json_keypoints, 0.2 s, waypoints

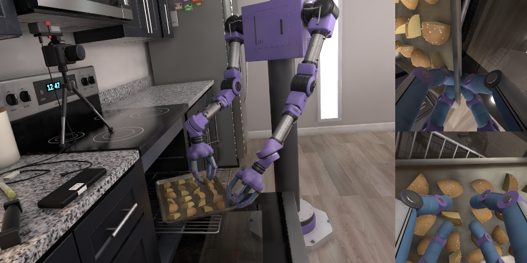R 604 -152 76, 9 16 -98, 99 13 11, 46, tips 0 -32 179, 33 0 179, 0 33 179, -33 0 179. L 662 58 13, 55 -39 -74, -83 -25 -49, 1, tips 0 9 177, 16 -1 176, 5 -11 179, -10 0 178. Camera 1641 785 712, -71 -65 -27, -64 76 -12
{"right": {"points": [593.9, -171.7, 193.9, 572.0, -156.3, 72.4, 636.6, -147.9, 79.5], "thumb": [0.0, -32.3, 178.5], "index": [32.8, 0.0, 178.9], "middle": [0.0, 32.8, 178.9], "ring": [-32.8, 0.0, 178.9]}, "left": {"points": [596.2, 104.7, 101.2, 653.7, 55.5, 7.5, 670.9, 60.6, 17.7], "thumb": [0.0, 9.3, 176.6], "index": [16.4, -1.0, 176.4], "middle": [5.3, -10.9, 178.8], "ring": [-10.0, 0.1, 178.0]}}

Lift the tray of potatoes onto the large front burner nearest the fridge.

{"right": {"points": [593.9, -171.7, 194.1, 571.9, -156.3, 72.6, 636.9, -147.9, 79.7], "index": [33.1, 0.0, 179.0], "middle": [0.0, 33.1, 179.0], "ring": [-33.1, 0.0, 179.0]}, "left": {"points": [593.0, 113.6, 104.3, 649.8, 63.6, 10.7, 666.6, 68.5, 20.4], "thumb": [0.0, -11.7, 161.4], "index": [-12.8, 0.7, 154.8], "middle": [-3.5, 25.0, 151.7], "ring": [24.2, 0.5, 151.1]}}
